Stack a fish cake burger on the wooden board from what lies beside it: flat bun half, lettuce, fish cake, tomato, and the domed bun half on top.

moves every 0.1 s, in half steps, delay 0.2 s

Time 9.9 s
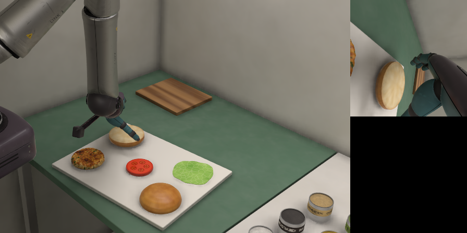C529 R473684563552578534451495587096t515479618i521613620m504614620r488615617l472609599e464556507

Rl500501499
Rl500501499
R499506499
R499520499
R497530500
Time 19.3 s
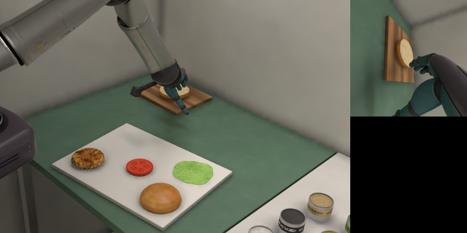C529 R512681593542588520486485598096t515489623i521606623m504607624r487605622l472604603e469566513

R514502374498542527500t500507501i500492501m500488501r500488500
R514502377500542525500t500510500i500487500m500488500r500488500l500495502
R514502380500540525500t500512500m500489500r500495500l500494502
R513504384500540525500t500511500i500487500m500488500r500490500l500494501
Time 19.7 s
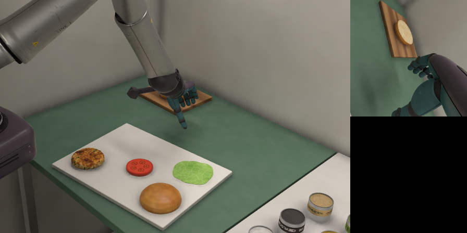C529 R515681572532594510512485598079t515499625i521593625m504592625r487591622l473593608e469560503

R513504387498540527500t500510500i500494500m500495500r500495500l500497500
R514506388500540525500t500504500i500495501m500495500r500495500l499500499
R514508386498538524500t500503500m500497500r500496500l499502499
R514510386498534521500t499500500i500499500m500499500l499499498
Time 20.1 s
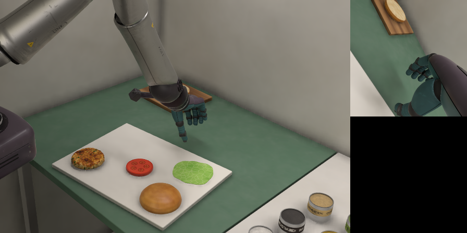C529 R517682552519598504537489592055t515511624i520581625m504582625r487583622l474583611e470557491

R513512384500532520500t500506499i500497499m500498499r500498500
R511512394501528518500t500501500i500498500m500499500
R508512408500526517500t500506500i500497500m500497500
R506508435500520511500t500499500i501501500m499500500
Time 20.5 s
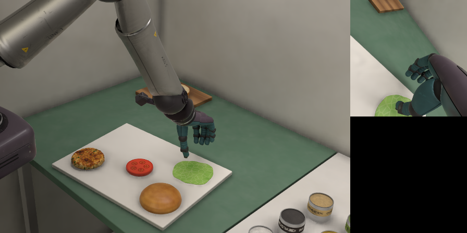C529 R519684535508600501553495584050t515514624i520579625m504580625r488580622l473581609e472558476

R503504463
R500502486500504503500t500498500m500501500
Ri500501500
hold
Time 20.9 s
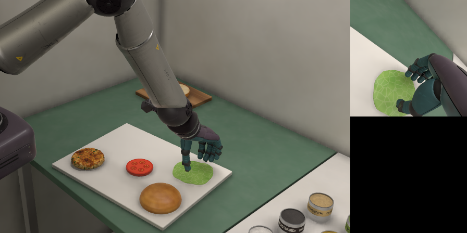C529 R520686525502600501562498578050t515514624i521579625m503579625r488580622l473582609e472559468

hold
R496512501
R494526500499500501500
R494532500
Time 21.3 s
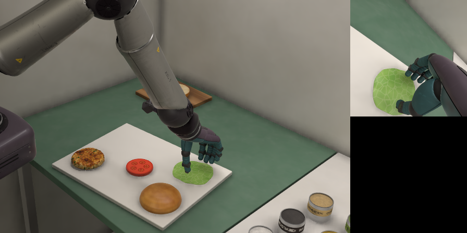C529 R520686525501600501562499578050t515514624i521579625m504579625r488580622l473582609e473560467

R497528500
R497518500
hold
hold
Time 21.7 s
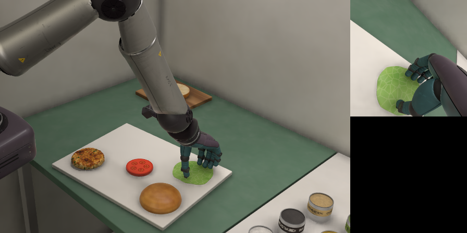C529 R519691525501600500562500578051t515513624i521579625m504579625r488580622l473582609e475562471

hold
Rt501506500i500494500m500494500r500494500l500494500
Rt501508500i500496500m500498500
Rt502526495i499488498m500494499r500495500
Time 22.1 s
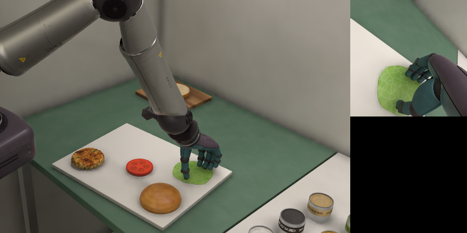C529 R519691525501600500562500578048t515514624i521577625m504577625r488577622l473578609e475562471

Rt504542486i499479495m500490497r500496500l500497500
Rt505543482i499477493m500487496r500495500l500496500
Rt503527487i500482495m500487497r500493500l500493500
Rt502512495m500491499r500492500l500492500
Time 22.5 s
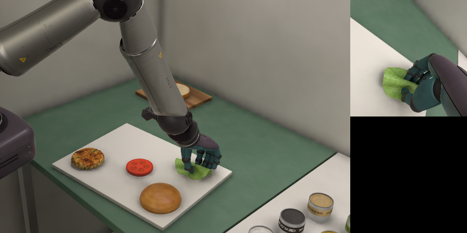C529 R519692525500600500562500578000t517550615i520561622m504565622r488571622l472573609e475563472

Rt502512495i500485496m500494500r500493500l500493500
Rt502516492i499482494m500493499r500494500l500494500
Rt502519490i499480493m501492498r500495500l500494500
R499496499i499479492m501492498r500496500l500495500
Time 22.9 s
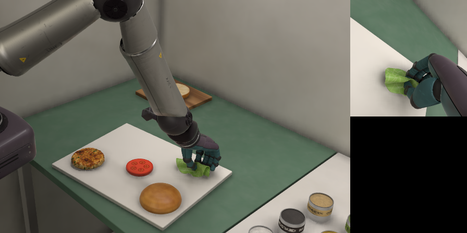C529 R519692525501600500562499578000t517550616i521561624m504560622r488563622l472565609e475562472

R499492499t503520488i500478491m501492497r500496500l500496500
R499482499t503521488i501477491r500497500l500497500
R497472500t504521487m500492497r500497500
R497460500t502521487i496477490m500492497l500498500
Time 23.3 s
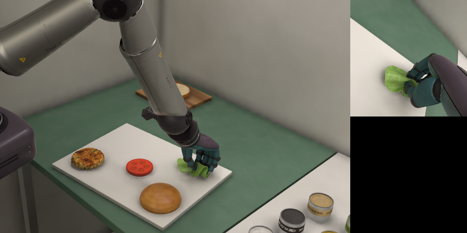C529 R519691525500600500562500578000t518551617i524561625m505557623r488558622l472559609e474562471

R497454500t502520488i490481492m500491497r500497500l500497500
R497448500t503516491i490486494
R499448499t502513493i491486495m500491497r500498500
R499460499t502508496i492487495m501492497r500498500l500498500
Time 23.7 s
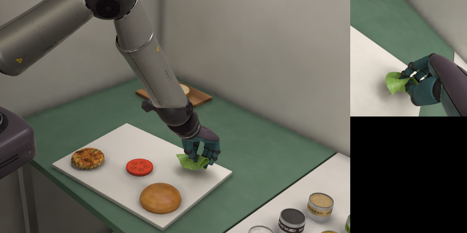C529 R519682525501600500562500578000t515555616i526558625m504558624r488554622l472556609e472559464

Rt503503499i495487495m501492497
Rt503499502i496489496m501493498r500498500
Rt503495503i497491497m501494498
Rt503493504i498492497
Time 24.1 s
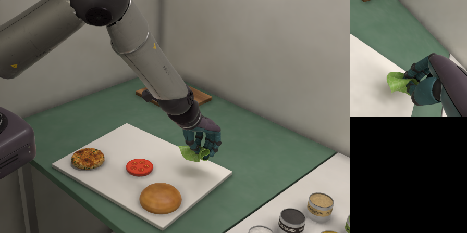C529 R519679525501600500562500578000t513554617i523559626m503560626r487552622l472554609e470559456

Rt502491505i498493498m502495498
Rt502491505m501496498
hold
R496498501t501498501i499496499m500498499l501499500
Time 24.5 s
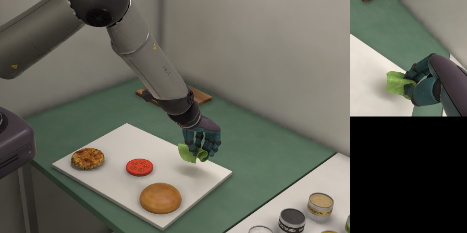C529 R519679525501600500562500578000t515543623i521557625m504557625r487552622l472554609e470559456

Rt501499501i500498500
Rt501498501r500499500
Rl500499500
Rm500499500r500499500l500499500
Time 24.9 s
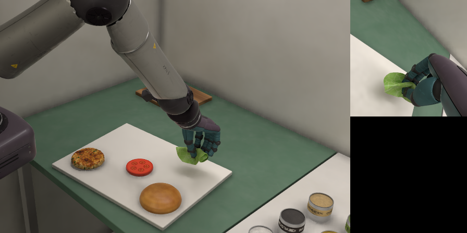C529 R519679525501600500562500578001t515540624i521556626m504556625r488551622l473553609e470559457

hold
Rl500499500
R491496511r500499500
R483492534
R472486563500498500500
R468480590t500499500
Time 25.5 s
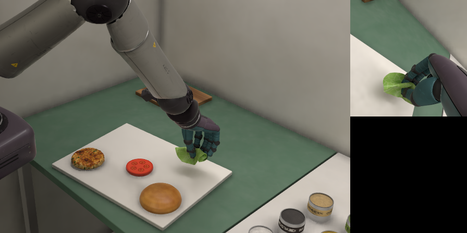C529 R518678527500600500562500578001t515540624i521555626m504555625r487550622l473552609e469557461

R466478608501498499500
R466478623501498499500
R469480628
R473482633500496500500
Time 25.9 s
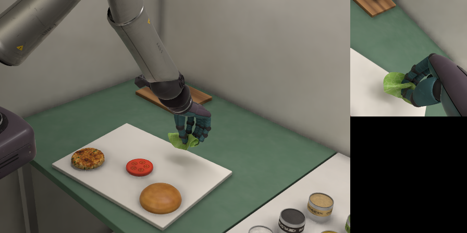C529 R513676544500600501561499579001t515539624i521555625m504555625r488549622l473552609e466551483

R476486633
R480488634500496500500
R484490636
R487490636
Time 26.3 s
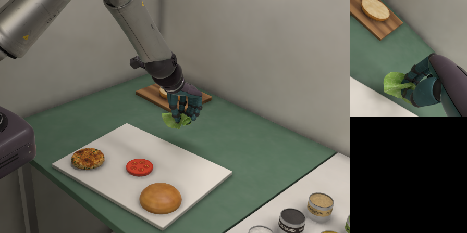C529 R509673569500600500560500580001t515539624i521555625m504555625r488549622l473552609e463551500

R490492636501498499500
R490494636501496499500
R493496636
R493498636500496500500
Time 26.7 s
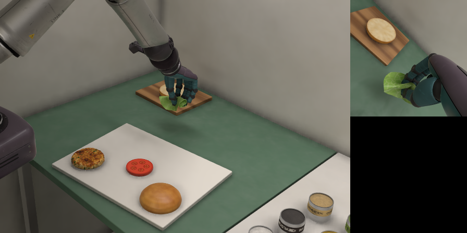C529 R507672593500600500558499581001t515539624i521555625m504555625r488549622l473552609e462557513

R496500636
R497502634501496499500
R500504629
R503506620501498499500
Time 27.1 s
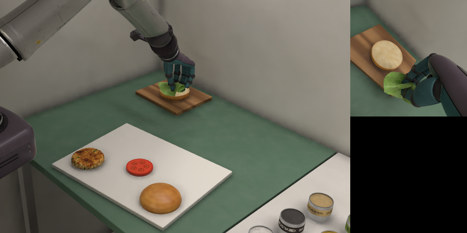C529 R506673613500600500557500582001t515539624i521555625m504555625r488549622l473552609e463568524

R504508605
R505508588e497590551
R504506561501498499500e497570534
Re500542517
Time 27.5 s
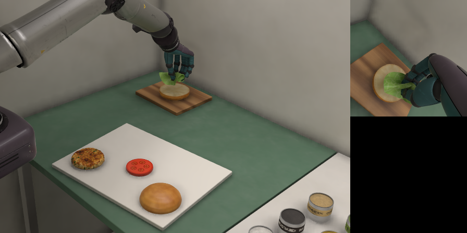C529 R507674634500600500556500583001t515539624i521555625m504555625r488549622l473552609e462583534

R501500510
hold
hold
hold
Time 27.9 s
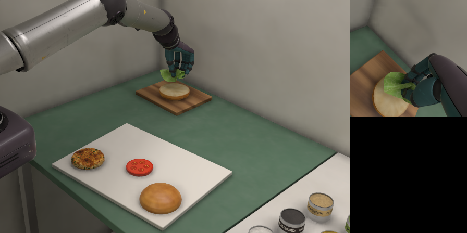C529 R507675637501600501555499583001t515539624i521555625m504555625r488549622l473552609e462588536

hold
hold
R500498494
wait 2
R500498497
hold
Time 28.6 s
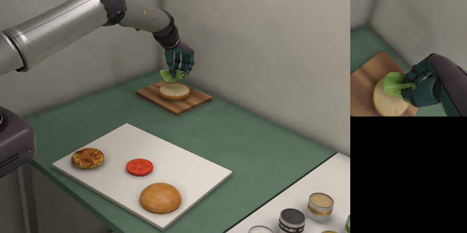C529 R508675636501600501556499583001t515539624i521555625m504555625r488549622l473552609e463588536

hold
R500512497501502501500
R501524496500502503500
R501530496
R500526497
R500516497t500498500i500502500m500502500r500504500l499503501
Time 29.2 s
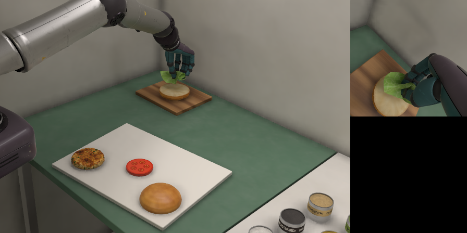C529 R508678636500600500556500583001t515539624i521555625m504555625r488549622l473552609e463590537

R499512496t500496500i500504500m500504500r500509500l500507500
R499508496t500486500i500514500m500514500r500516500l500517500
R500508497t500494500i500506500m500506500r500509500l500508500
R500506497t500486500i499516499m501516500r500514500l500515500
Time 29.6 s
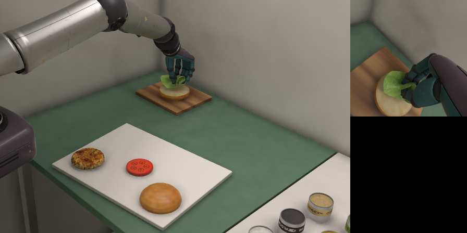C529 R508681636499600501556500583012t515533624i521561625m504561625r487558622l472560609e463592537

Rt500495500i499508499m501508500r500507500l500507500
R499496499t500485500i499520498m501520499r500515500l501516500
R499490499t500495500i500510500m500510500r500506500l500508500
R499478499t500485500i500519499m500519499r500514500l500514499
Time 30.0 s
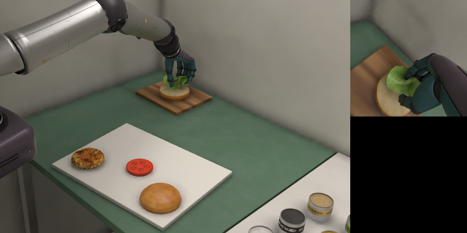C529 R508682636500600500556500583036t515523624i521574625m504574625r487570622l472572610e463592537

R500468497t500487500i500517498m500517498r500513500l500512499
R499458496i499515498m500515498
R499456493501498499500i499507499
R488464479501490496500i500501501m500501501
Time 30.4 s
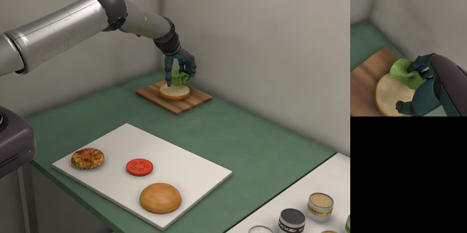C529 R508678636500600500556500583074t514507624i521596623m504596623r487587622l472590609e463589536

R476476456504482493500i500497501m500497501r500501500
R463484430506472489500i500494502m500495502
R453488412507466487500i500493502m500494501
R445492400506464486500i500494501m500494501
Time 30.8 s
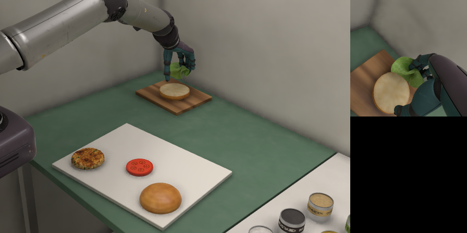C529 R506673632502600502551497586079t515504624i521599624m504598624r487590622l472591608e464579531

R443496396506462486500t501501500i500494501m500495501r500499500
R446498402506462486500i500499500m500500501r500498500l500498501
R452502410507462487500t501506500i500498500m500499500r500497500l500497501
R453502417509460486500t500501500i500497500m500496500r500499500l500499500
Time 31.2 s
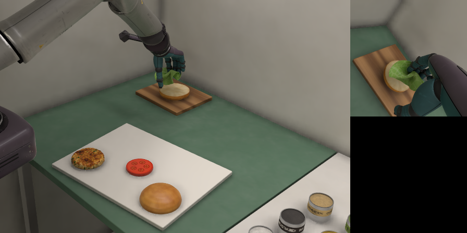C529 R498672616510599507531490595072t515505624i521591625m504591625r487589622l472591608e464565519

R454504419507458485500t500504500i500498500m500498499r500498500l500498500e522480431
R453504417507458485500t500499500i500497500m500496500r500499500l501500500
R452506416507458485500t500504500m501500500r500497500l500497500
R452508413507458485500t499500500i500497500m500496500r500499500l500499500
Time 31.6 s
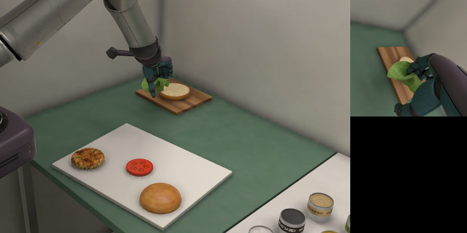C529 R490672602517597515507484598066t515508624i521589625m504589625r487587622l472588609e466560509

R450508412507456485500t500504500m500499500r500496500l500497500
R449510407507456485500t499500500i500498500m500496500r500499500l500501500
R449510407510456485500t500504500i500498500m500499500r500499500l500499500
R447512406510458485500t500499500i500498500m500497500
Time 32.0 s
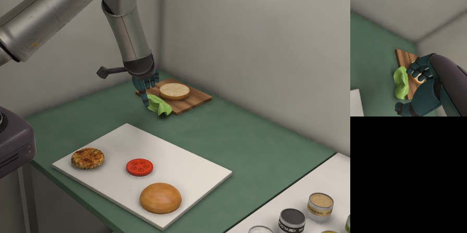C529 R483673588521595524481480596061t515510624i521586625m504587625r487584622l473586609e469557497

R450512406507458485500t500504500i500498500m500499500r500499500l500498500
R450514406507458485500t500499500i500498500m500497500
R453514409507458485500t500504500i500498500m500499500r500498500l500499500
R454514410507458485500t501500500i500498500m500497500l500499500e503498460
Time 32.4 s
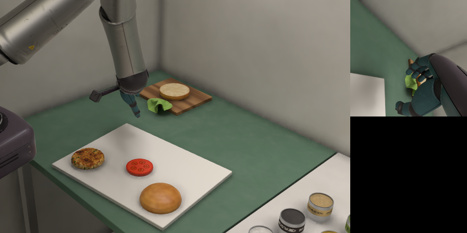C529 R473675571523590536452478585056t515513624i521583625m504584625r487583622l473585609e469556489

R456512412507456485500t500504500i500498500m500499500r500498500l500498500e503498463
R457512416507456485500t500501500i500498500m500497500
R459514417507458485500t500504500i500498500m500499500r500498500
R460516419507460485500t500499500i501500500
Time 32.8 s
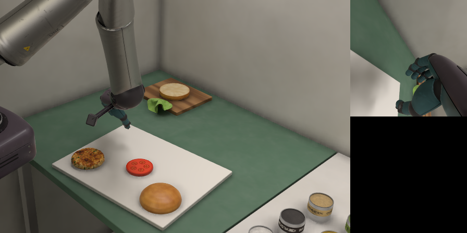C529 R466677558521587545433479572052t515515624i521581625m504582625r487581622l473583609e470555482

R459516417507462485500i500499500m500499500
R454516410507462485500
R450518403507462485500e502504467
R449520402506462486500e503506466
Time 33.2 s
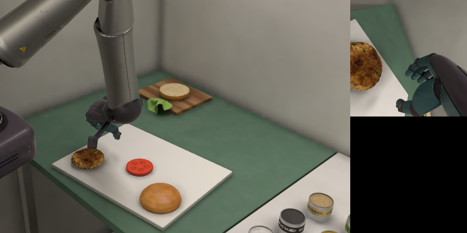C529 R459679545518582554417483553050t515515624i521580625m504580625r488580622l473582609e470555478

R450520406506462486500e505508468
R456520417504466487500
R465516433503472489500
R478512457501482493500
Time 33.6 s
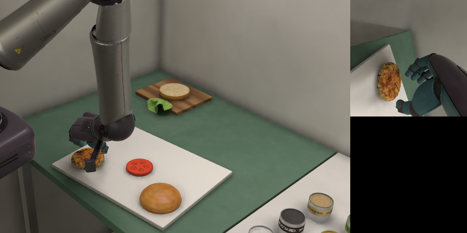C529 R450682527512578561405490530050t515514624i521579625m504580625r488580622l473582609e471556472

hold
R496502493
hold
hold
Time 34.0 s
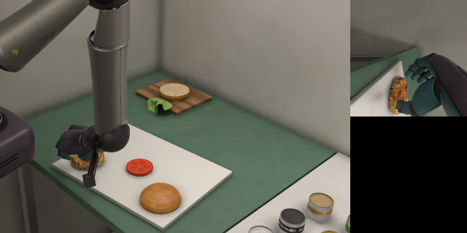C529 R447684522509577563403493523050t515514624i521579625m504580625r488580622l473582609e471557471

hold
hold
R500500500
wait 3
R497516503
R496532504501500499500
R496540504
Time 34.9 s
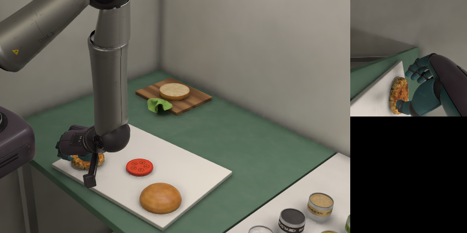C529 R447684522509577563403493523050t515514624i521579625m504580625r487580622l473582609e472558471

R499536507
R507526516
R512514530
R521506547e507510524
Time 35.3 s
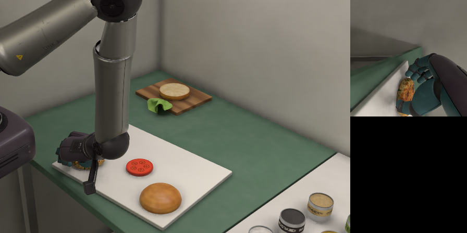C529 R447690523509577563403493523050t515514624i521579625m504580625r488580622l473582609e476564471

R529502561e507506533
R534502573t501500500e505508540
R539502577
R539502580
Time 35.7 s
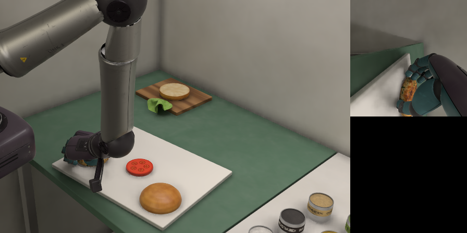C529 R451691531509577563403493522050t514514624i521579625m504580625r488580622l473582609e477566476

R539500580t502499500m500499500
R539500582
R539500582t503499501i501500500
R537500581e502514548
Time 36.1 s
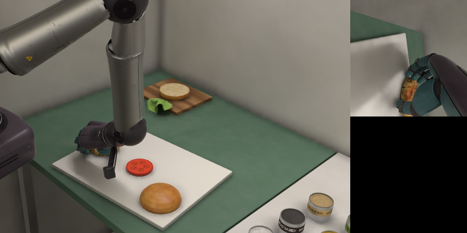C529 R458691546509577563403493522050t514514624i521579625m504579625r487580622l473582609e477567485

R539500580e502516545
R539502580e502518545
R539502580e501520547
R536502574i499500500
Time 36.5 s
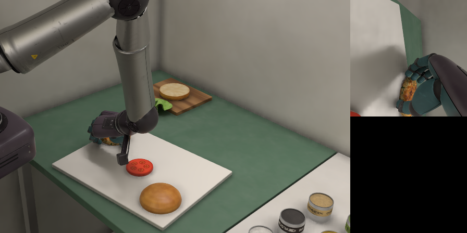C529 R464691558509577563403493523050t514514625i521579625m504579625r488580622l473582609e477569493

R530502565
R523500553t503499500
R519500540t503493500i500506500m500506500r500506500l500505500
R511498526t504479499i500518500m499521499r500518500l500512498
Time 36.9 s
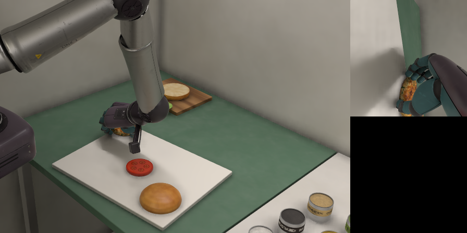C529 R470691570509577563403494523050t514514625i521579625m504579625r487580622l473582609e477571500

R506498511t504468496i500524499m499532498r500525500l500517495
R501498507t504470494m500524499l500513495
R501498507t503480493m501508500l500509495
R503496520499492499500t499498500m501497501
